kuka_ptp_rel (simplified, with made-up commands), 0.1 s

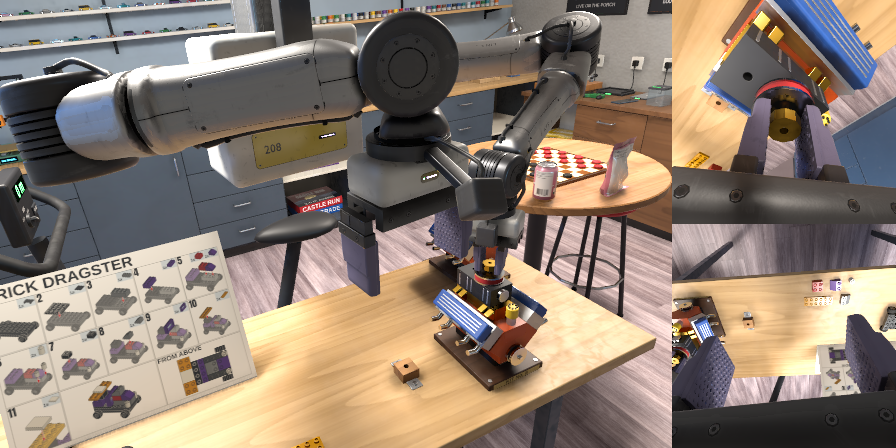R joints 100 28 -89 80 -83 97 -128, 603 -148 432, 0 0 -100, 0 -100 0, 94. L joints 101 42 -127 123 81 -61 -163, 411 195 207, 0 0 -100, 89 45 0, 24. Torso joints 576. Base. Camera 889 -380 645, -79 43 -43, 51 85 -8

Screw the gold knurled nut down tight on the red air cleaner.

L: GRIP(0.0)
